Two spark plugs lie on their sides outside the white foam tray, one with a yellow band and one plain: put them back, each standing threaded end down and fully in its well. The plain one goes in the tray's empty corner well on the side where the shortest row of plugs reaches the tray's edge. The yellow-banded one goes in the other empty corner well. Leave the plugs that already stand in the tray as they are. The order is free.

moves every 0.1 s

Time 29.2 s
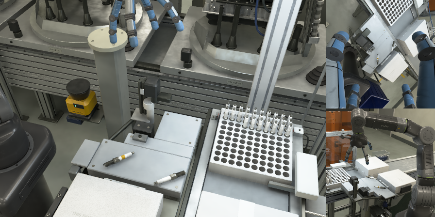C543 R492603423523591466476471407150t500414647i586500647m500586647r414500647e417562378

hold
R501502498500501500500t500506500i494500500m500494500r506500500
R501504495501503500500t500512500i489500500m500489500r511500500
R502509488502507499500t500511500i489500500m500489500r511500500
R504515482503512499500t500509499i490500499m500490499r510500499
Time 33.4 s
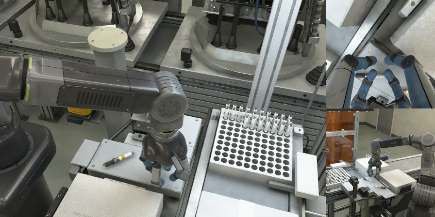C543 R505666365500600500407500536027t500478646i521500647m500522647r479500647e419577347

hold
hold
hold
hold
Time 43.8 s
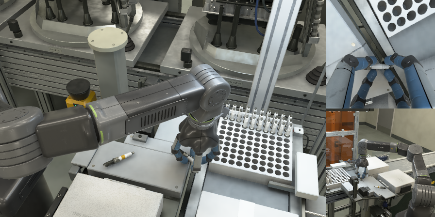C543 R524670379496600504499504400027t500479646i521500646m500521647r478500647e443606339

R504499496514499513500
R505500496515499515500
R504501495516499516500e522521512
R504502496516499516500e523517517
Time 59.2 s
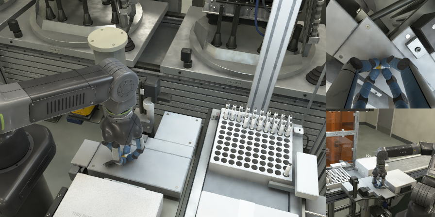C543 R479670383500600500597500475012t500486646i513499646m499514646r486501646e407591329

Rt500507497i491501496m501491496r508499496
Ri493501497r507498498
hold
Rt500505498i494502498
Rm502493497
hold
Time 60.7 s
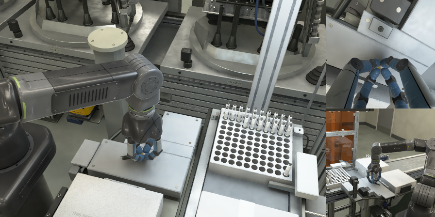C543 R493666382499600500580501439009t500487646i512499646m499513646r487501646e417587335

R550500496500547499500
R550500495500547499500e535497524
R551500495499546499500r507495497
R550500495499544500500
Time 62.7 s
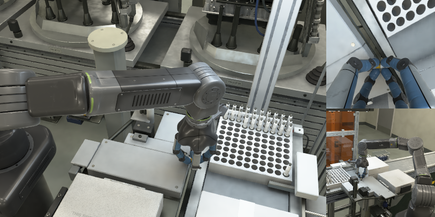C543 R524670379500600500499500400013t500485646i514499646m499514646r485501646e439590348

Rt500494500i507501500m501506500r494499500
Rt500493500i507501500m501506500r492499500
Rt500496500i506501500m501505500r495499500
hold
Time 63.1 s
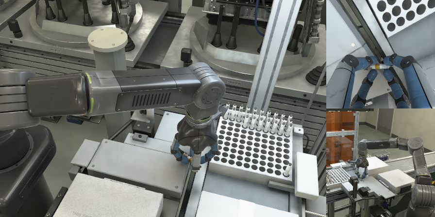C543 R524670379500600500499500400025t500479646i520499646m499519646r479500646e439590348

hold
R501500499502500502500
R502500499504500505500
R503500498509500509500
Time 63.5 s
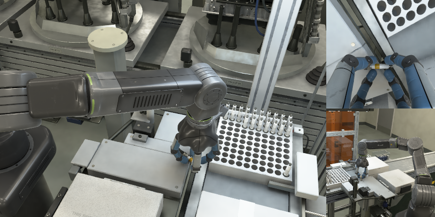C543 R524670379498600502499502400027t500478646i522500646m500521646r478500646e440592348

R503499497512500512500
R504499495515500514500
R504500496516499515500e524530502
R504501495516499516500
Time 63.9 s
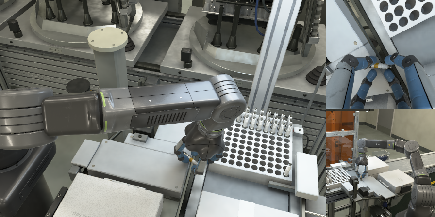C543 R525669378484597516498516401027t500478646i522500646m500521646r478500646e446600347

R504502496516499516500
R504502496516499516500
R504503497516499516500
R503505497516499515500
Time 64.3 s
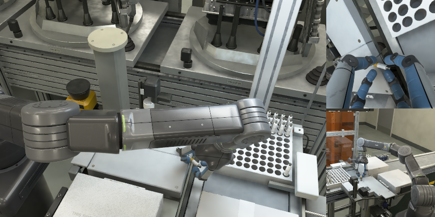C543 R526669378467589532495532406027t500478646i522500646m500521646r478500646e455611350

R502506498515499514500
R501506498512499512500e523529524
R500504499508500508500e517517523
R500502500504500505500
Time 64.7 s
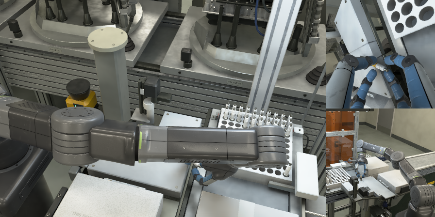C543 R526671377455578544490544411027t500478646i522500646m500521646r478500646e463622357

hold
R500500500
hold
hold
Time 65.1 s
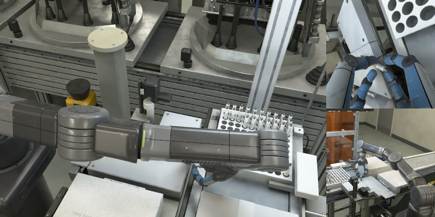C543 R526671377454576545489545412027t500478646i522500646m500521646r478500646e464622359

hold
Rt500505500i495500500m500496500r504500500
Rt500510500i490500500m500491500r510500500
Rt500503499i494500498m500495498r505500498
Rt500501500i499500500m500499500r501500500
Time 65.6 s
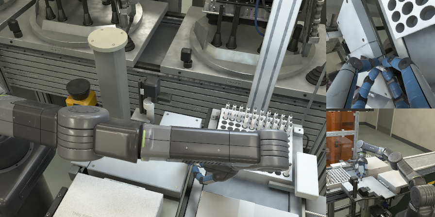C543 R526671377454576545489545412014t500485646i515500646m500516646r484500646e464622359

Rt500503501i497500501m500497501r503500501
Rt500503500i497500501m500498501r502500501
Rt500503500m500496500r504500500
Rt500505497i492500496m500492496r507500496
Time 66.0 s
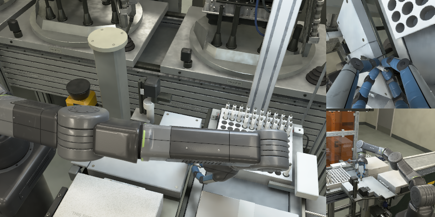C543 R526671377454576545489545412012t500486647i514499647m500514647r485500647e464622359

Rt500511494i485500491m500485491r515500491
Rt500512493i483501490m500483490r517500490
Rt500510494i486501491m501486491r515500491
Rt500511494i485501491m501485491r516499490
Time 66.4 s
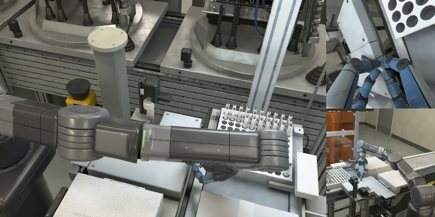C543 R526671377454576545489546412008t500488645i511499645m499512645r487501645e464622359

Ri484502490m502483490r518498489
Rt500512493i483502490m502482489r519498489
Rt500513492i482502489m502481488r520498488
hold
hold
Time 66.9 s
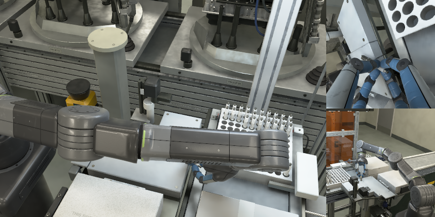C543 R526671377453576545489546412008t500489645i511499645m499512645r487501645e464622359

R500496500497501499500i481502489m502480488r521497487
R499491500494503498500t500513492i481502488
R498482500488506495500
R497474500482509493500
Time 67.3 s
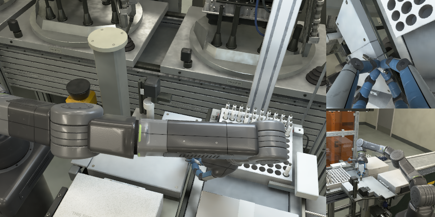C543 R526668377457581541487539409007t500489645i510499644m499512645r487501645e462618357

R499469501477511492500i482502489r521496487e475452489
R502469502473512491500
R505473504472513490500
R507478505471514490500
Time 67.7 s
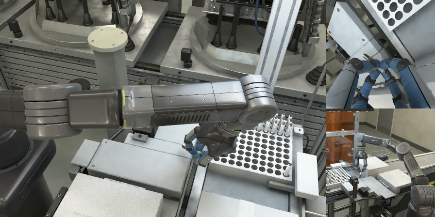C543 R527659377470593520477514404007t500489645i510499644m499512645r488501645e455603355

R509482507471514489500e489470514
R510485508471514489500
R510487510471514489500i483503490m503480488r521496487
R510489512471514490500
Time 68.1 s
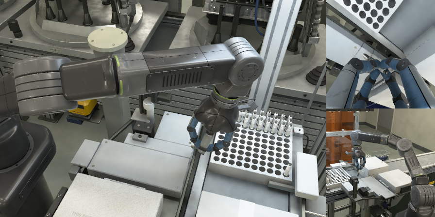C543 R530655379482598496464490407007t500489645i510499644m499512645r488501645e452594361

R510491513471514490500
R511492514471514490500
R513494515471513489500
R514497516471513489500t499514492r521495487e516505537
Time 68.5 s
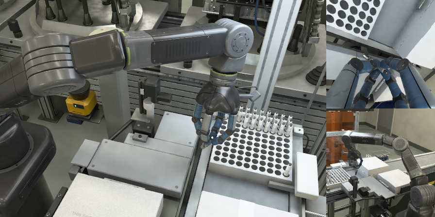C543 R534652383491593464446465423007t500489645i510499644m499512645r488501645e453590371

R516502516471513490500
R518508516471514490500
R517516516474512491500
R514521514478510492500
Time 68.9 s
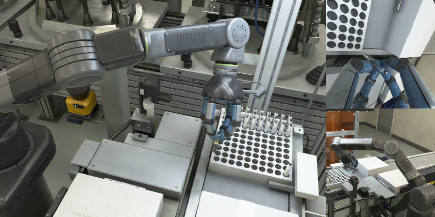C543 R539655387493579439432452445007t500489645i510499644m499512645r488500645e460595384

R509521509485506495500
R505518505t499513492i484504491m504481488r520494487
R502511502
hold
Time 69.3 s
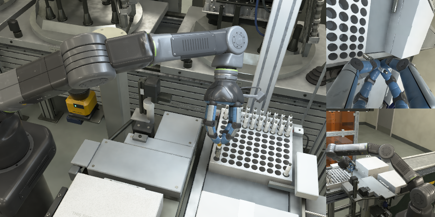C543 R541660388493573432428449452007t500488645i511499645m499512645r488500645e464601390

R500503500
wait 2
R500500500
hold
R500501501501499500500
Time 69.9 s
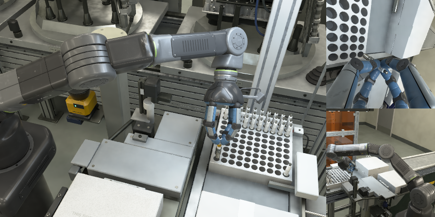C543 R541660388493573432428449452007t500488645i511499645m499512645r488500645e464601390

R500503501502498501500t499514492m505481488r521494487
R501504501503498502500
R501505501503498502500
R501506501502498502500
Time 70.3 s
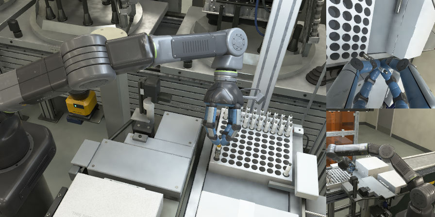C543 R541661389493575434430449450007t500488645i511499645m499512645r488500645e464601389

R500507501t499514492i484504491r520493486
R500507500t499514492
R500507500t499514492r520493487
R500508500t499514492
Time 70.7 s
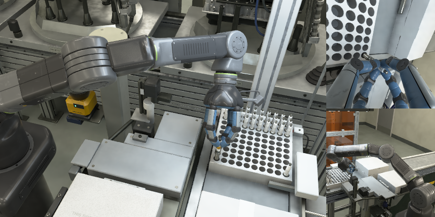C543 R541663389493575434431449448007t500488645i511499645m499512645r488500645e465602389

R500508500t499514492i485504491
R500508500t499514492
R500508500t499514492
R500508500t499514492m505481489
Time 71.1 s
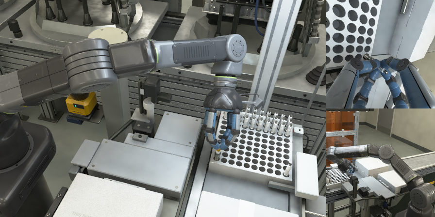C543 R541666389493575434431449448007t500488645i511499645m499512645r488500645e465603388

R500507500t499514492
R500507500t499514492
R500507500t499514492
R500508500t498514492i485504492m506481488
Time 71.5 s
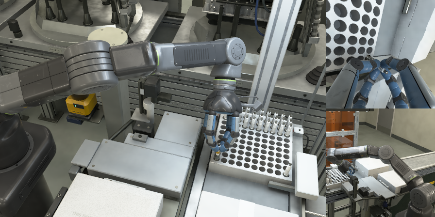C543 R541668389493575434431449448007t500488645i511499645m499512645r488500645e466604388

R500508500t498514492r520492487e502506495
R500508500t498514492e503507494
R500508500t498514492e503508493
R500507500t498513492
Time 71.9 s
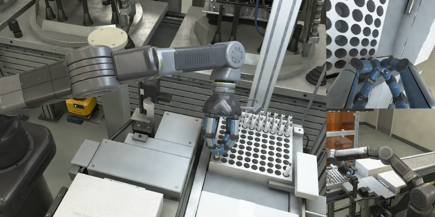C543 R541671389493575434431449448008t500488645i511499645m499512645r488500645e467606387

R500507500t498513492m505482489
R500506500t498514492i485504492
Rt498514492
Rt498514492
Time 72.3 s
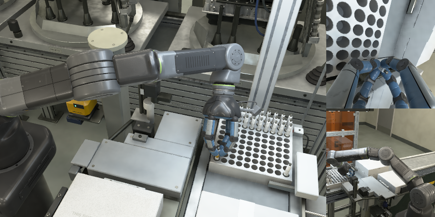C543 R541673389493575434431449448008t500488645i511499645m499512645r488500645e467607386

R500500500t498514492
Rt498514492
Rt498514492
Rt498514492
Rt498514492
Rt498514492
Rt498513492i486503492m503482489r519494487
Rt499506497i493502497m503491496r509497495
Rt500499500i500500501m501500500r500500501
Ri501500500m500501500r499500500
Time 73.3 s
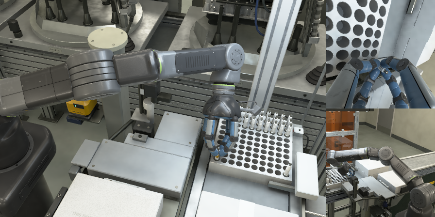C543 R541672389493575434431449448009t500487646i512499646m499513646r487500645e467607386

Rt500499500i501500500m500501500r498500500
Rt500498500i502500499m500501499r498499499
Rt500497499i503500499m501503499r497499499
Rt500492500i508501500m501507500r493500500
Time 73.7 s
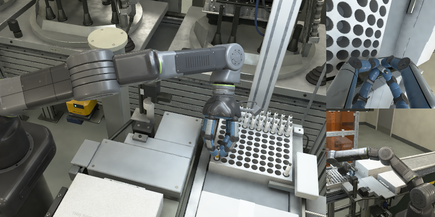C543 R541673389493575434431449448014t500485645i514499645m499515645r485499645e467607386

Ri507501501r494500501
Rt500496501m500505501
Rt500499501i503500501m500502501r498500501
R500497501i502500501
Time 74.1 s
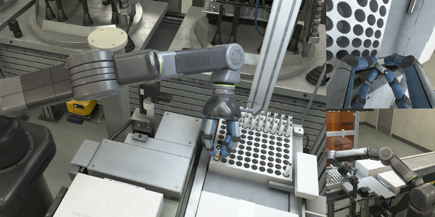C543 R541673389493575434431449448027t500478646i521500646m500521646r479500646e467607386

R500492502
R501483506
R501472510
R502463512
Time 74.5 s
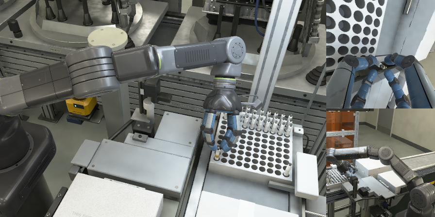C543 R541667391493575434431449448027t500478647i522500647m500522646r479500646e467606387

R501457512
R501453510
R501452507
R501454506
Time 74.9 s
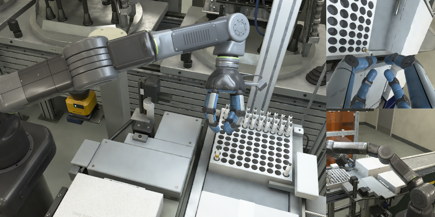C543 R542654394493575434431449448027t500478647i522500647m500522646r479500646e465603391

R500457505e496490515
R500465504
R500475503
R500485501
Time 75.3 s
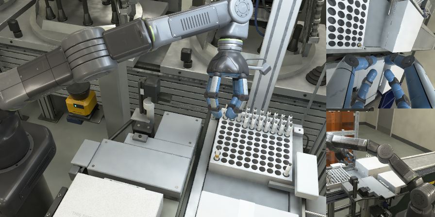C543 R542641395493575434431449448027t500478647i522500647m500522646r479500646e464601395

R500492501500500500500
hold
hold
hold
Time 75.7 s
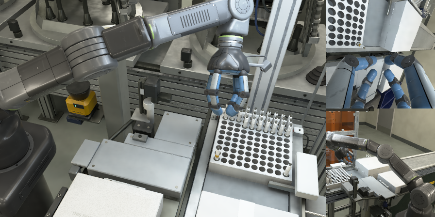C543 R542640395493575434431449448027t500478647i522500647m500522646r479500646e464601396

hold
hold
hold
hold
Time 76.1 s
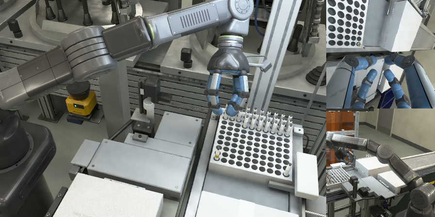C543 R542640395493575434431449448027t500478647i522500647m500522646r479500646e464601396

hold
hold
hold
hold
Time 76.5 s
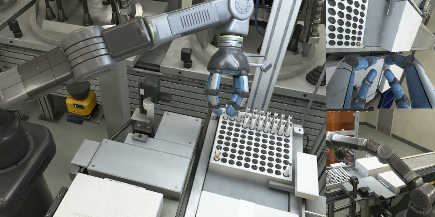C543 R542640395493575434431449448027t500478647i522500647m500522646r479500646e464601396

done
